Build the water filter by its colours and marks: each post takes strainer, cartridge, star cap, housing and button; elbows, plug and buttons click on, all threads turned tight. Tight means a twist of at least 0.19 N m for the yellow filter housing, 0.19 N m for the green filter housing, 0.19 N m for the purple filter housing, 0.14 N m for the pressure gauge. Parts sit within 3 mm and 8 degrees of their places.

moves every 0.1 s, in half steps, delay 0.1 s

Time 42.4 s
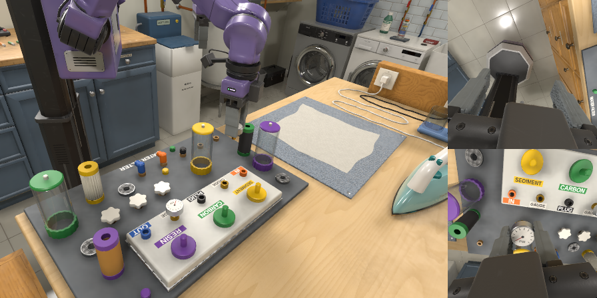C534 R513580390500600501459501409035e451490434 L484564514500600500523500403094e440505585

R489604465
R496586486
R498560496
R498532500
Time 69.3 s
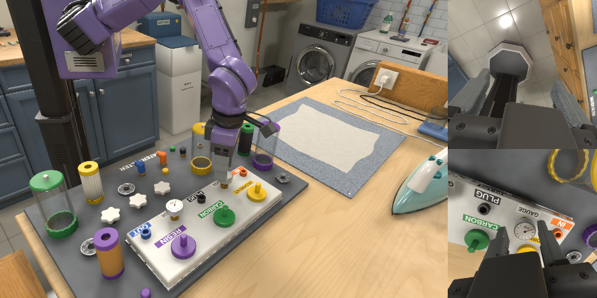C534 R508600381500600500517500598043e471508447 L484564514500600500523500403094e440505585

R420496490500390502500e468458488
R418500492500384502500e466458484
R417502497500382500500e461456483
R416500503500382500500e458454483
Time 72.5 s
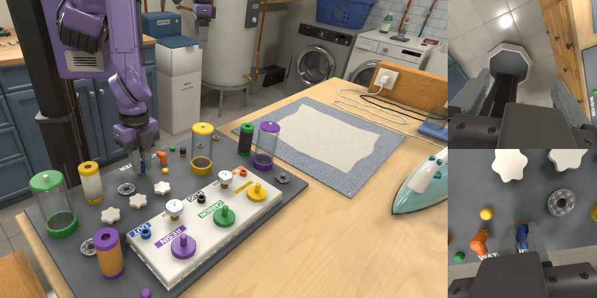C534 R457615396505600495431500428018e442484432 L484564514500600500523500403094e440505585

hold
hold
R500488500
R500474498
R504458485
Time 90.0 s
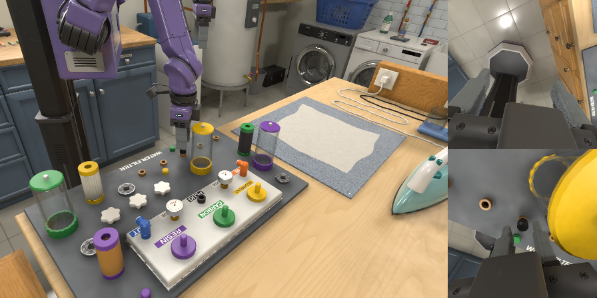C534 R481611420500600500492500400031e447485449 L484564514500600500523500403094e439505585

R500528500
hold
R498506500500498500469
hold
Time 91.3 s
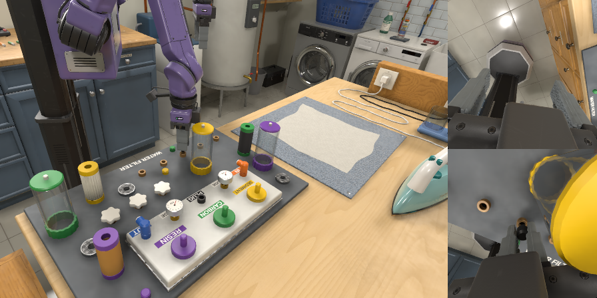C534 R481611420500600500493500400017e448485448 L484564514500600500523500403094e439505585

R470406437e437468514
R456430405e468484500
R450458379e507504491
R462482362e538520467
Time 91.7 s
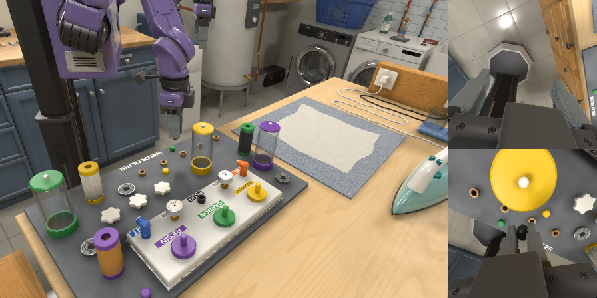C534 R476596409500600501493501400017e438480452 L484564514500600500523500403094e440505585

R483498355e548528437
R524504360
R562508371
R595510389
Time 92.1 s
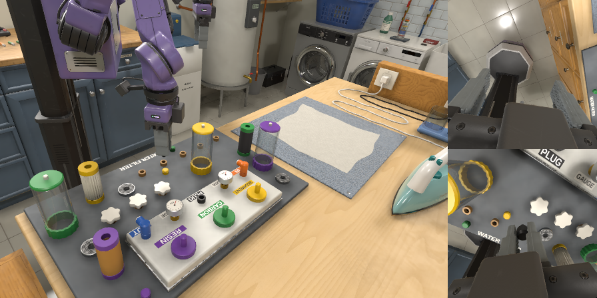C534 R475595386500600501493501400017e444483443 L484564514500600500523500403094e439505585

R613516409
R608524430
R592532446
R560534466
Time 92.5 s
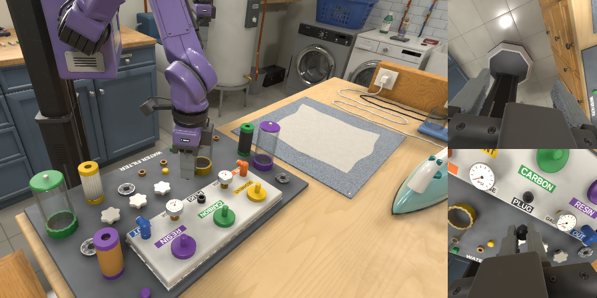C534 R492598372499600501493501400017e454493431 L484564514500600500523500403094e439505585

R534532480
R515522492
R506512497
hold
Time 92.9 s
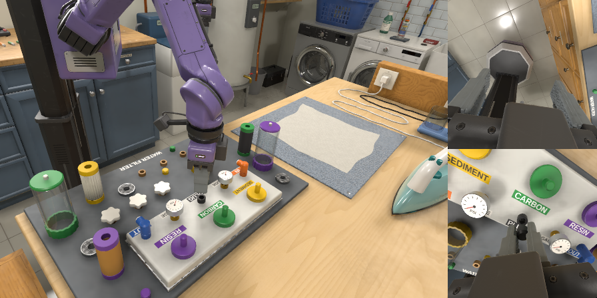C534 R498602368500600501493501400017e459500426 L484564514500600500523500403094e439505585

hold
hold
R500510500
R502518502
R502528502
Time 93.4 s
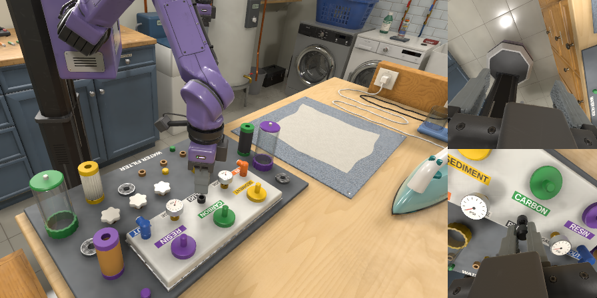C534 R498603368500600501493500400017e459501425 L484564514500600500523500403094e440505585

R502532500
R500534500
R498532500
R500528500
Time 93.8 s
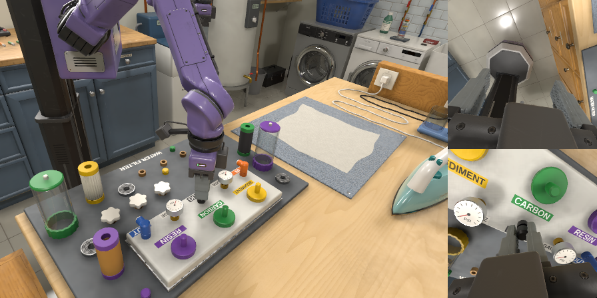C534 R498608368500600501493501400017e461503424 L484564514500600500523500403094e440505585

R500530500
R500530500500500500500
hold
hold
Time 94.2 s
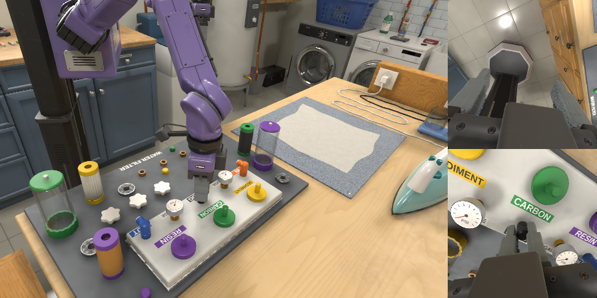C534 R498609368501600499492499400017e461504423 L483564515500600500523500403094e440505585

hold
hold
R500520500
R500510500
R500502500
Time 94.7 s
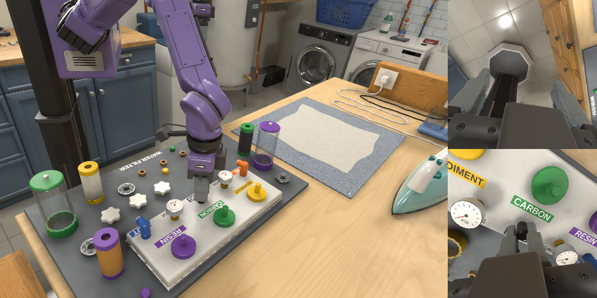C534 R498609368501600499492499400017e461504424 L483564514500600500523500403094e440505585

R500496500
R500494500
hold
hold
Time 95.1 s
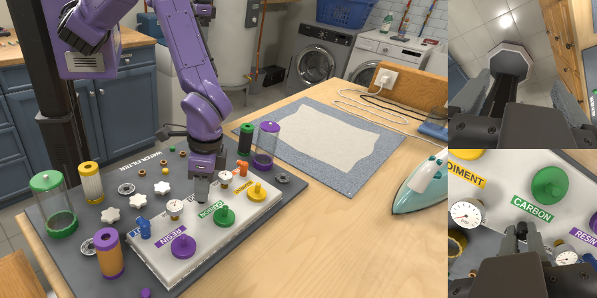C534 R498609368500600500492500400017e460503424 L484564514500600500523500403094e439505585

hold
R498498502
hold
hold
hold
R500498500500500500500
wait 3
R500498500500500500511
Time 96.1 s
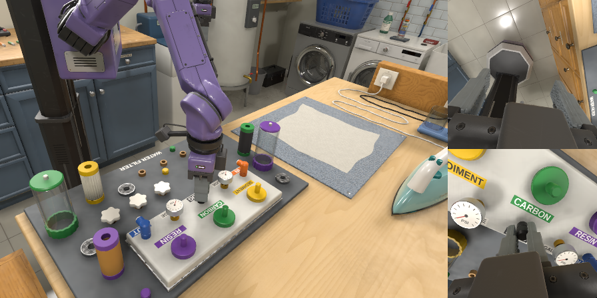C534 R498609368500600500492500400017e460503424 L484564514500600500523500403094e439505585

R500496500
R500496502
hold
R500494502
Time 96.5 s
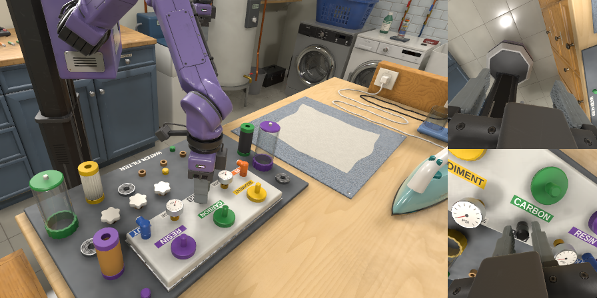C534 R498608368500600500492500400028e460503424 L484564514500600500523500403094e440505585

R500482500
R496466501502500500522
R482452504
R461448511
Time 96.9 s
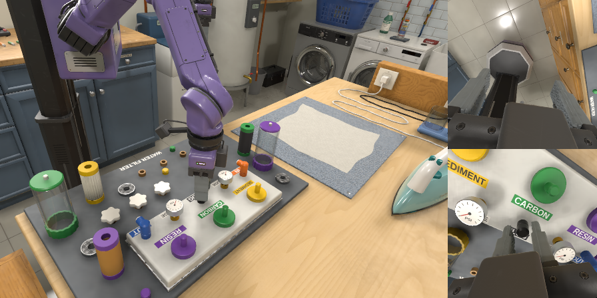C534 R498606368500600500492500400030e459501424 L484564514500600500523500403094e440505585

R428466519
R395492528
R369516533500500502500
R355528535e451458514
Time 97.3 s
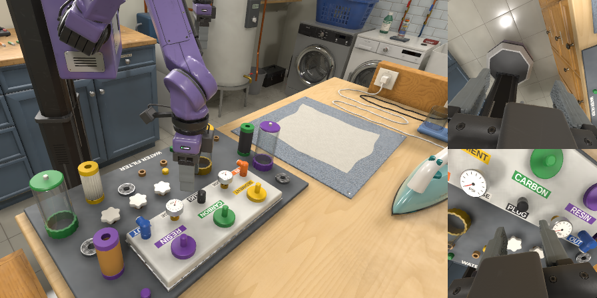C534 R488600371501600500492500400050e453494428 L484564514500600500523500403094e440505585

R353532535
R357534536e460474505
R381542531e475486495
R408548524e488500483
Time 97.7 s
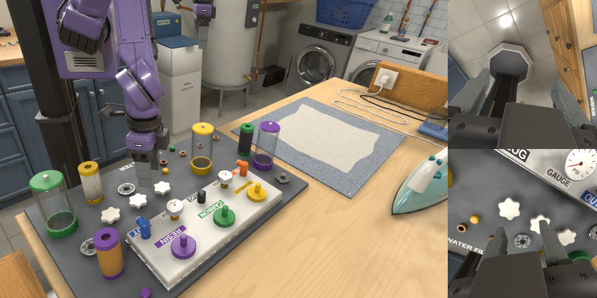C534 R465605376501600500492500400050e445487429 L484564514500600500523500403094e440505585

R443546515
R471538508
R488524504
hold
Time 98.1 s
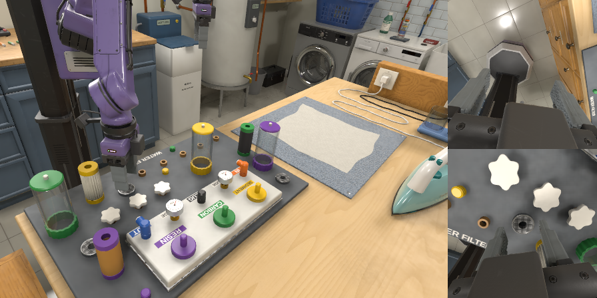C534 R453612379500600501492501400050e443488426 L484564514500600500523500403094e439505585

hold
hold
hold
hold
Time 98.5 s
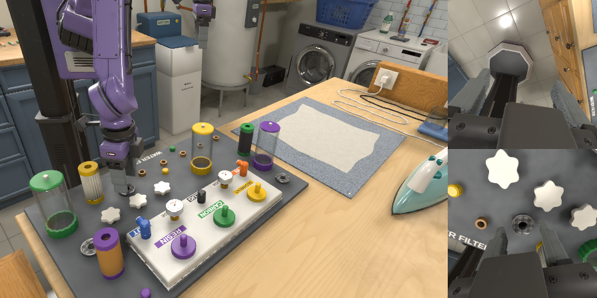C534 R452613380500600500492500400050e443488425 L484564514500600500523500403094e439505585

R500506500
R498514500
R498524500
R498530498
R500528498
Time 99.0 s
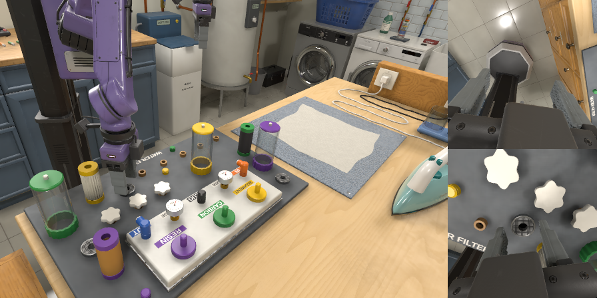C534 R452615380500600501493501400050e443489423 L484564514500600500523500403094e439505585

R500520500
R500512500
R500504502500500500484
hold
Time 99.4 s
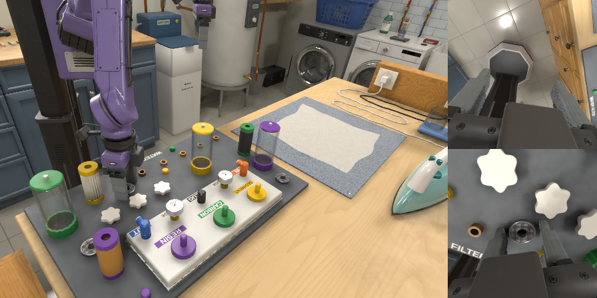C534 R452619379500600501493501400050e444491420 L484564514500600500523500403094e439505585

hold
hold
R500500500498500500495
hold
hold
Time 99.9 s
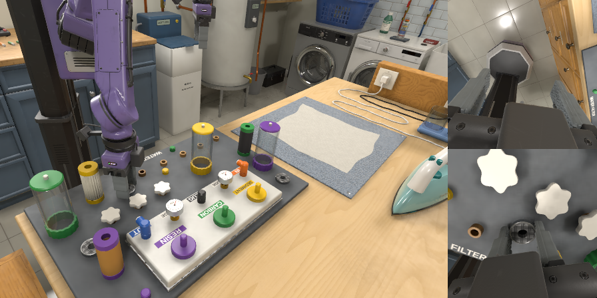C534 R452619379500600500493500400038e444491420 L484564514500600500523500403094e439505585

hold
R500484500
R506468499
R530446498
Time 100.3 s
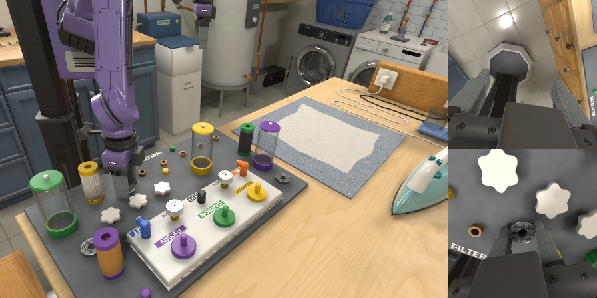C534 R452618379500600500493500400038e444491421 L484564514500600500523500403094e439505585

R558436499
R598440495
R628452494
R648462493502500500500e555526533
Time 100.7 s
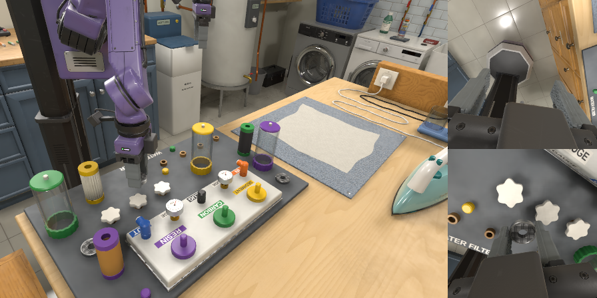C534 R463609379500600499492499400038e446488429 L484564514500600500523500403094e439505585

R654464492
R657464494
R657464494
R657464494
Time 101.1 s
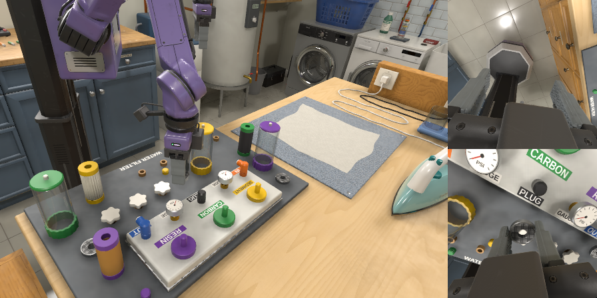C534 R488602377499600500492500400038e455493433 L484564514500600500523500403094e439505585

R654466492
R650466493e551562485
R642470492e548570482
R622486494
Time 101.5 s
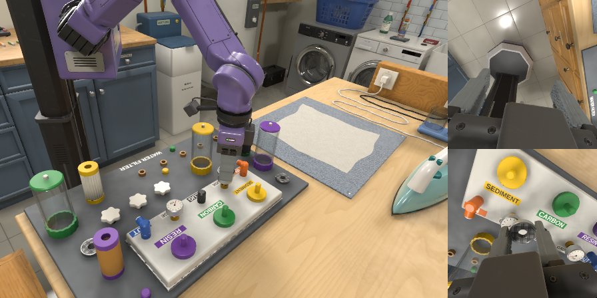C534 R514597376499600500492500400038e463502432 L484564514500600500523500403094e439505585

R596504496
R562518496
R532526496
R512520496
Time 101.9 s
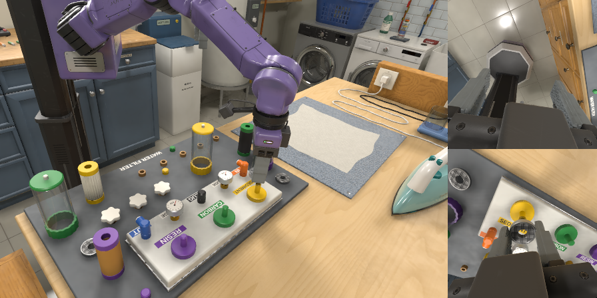C534 R529597376499600500492500400038e470513428 L484564514500600500523500403094e439505585

hold
hold
hold
hold
R500508500
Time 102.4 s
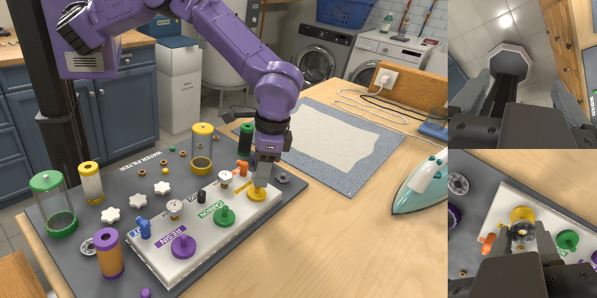C534 R530599375500600500492500400038e471516427 L484564514500600500523500403094e439505585

R500518500
R500528500
R500534500
R500536500
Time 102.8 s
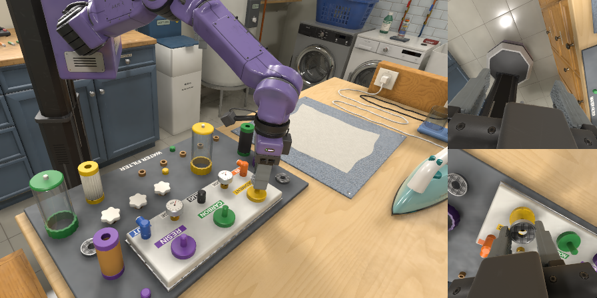C534 R530602375500600500492500400038e471517427 L484564514500600500523500403094e439505585

R500534500
R500530500
R500522500
R500514500
